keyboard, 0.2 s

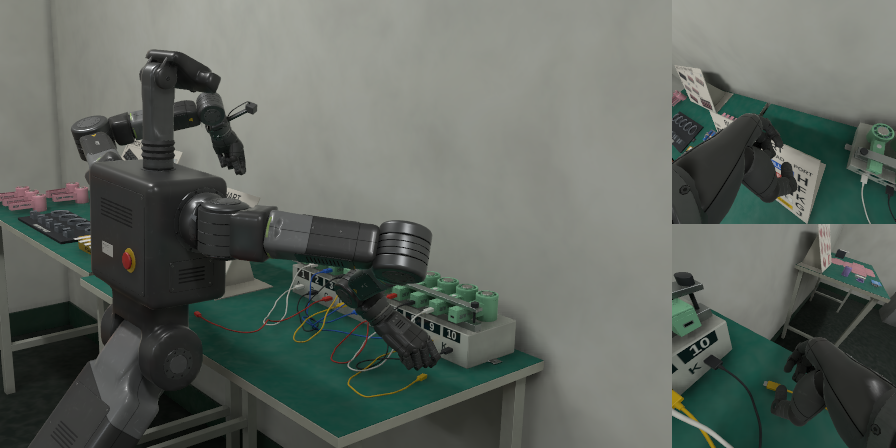R 189 738 1708, 27 91 30, 74 0 -67, 11, tips 17 28 107, 18 65 108, 6 43 74, -10 40 66, -22 39 59. L -249 454 2319, 27 96 -11, -4 -10 -99, 13, tips 17 -27 107, 17 -67 108, 7 -43 74, -10 -40 66, -22 -40 59. Base. Camera 776, 0 25 97, 100 -1 0

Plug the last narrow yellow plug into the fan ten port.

R> f9 w1 q1
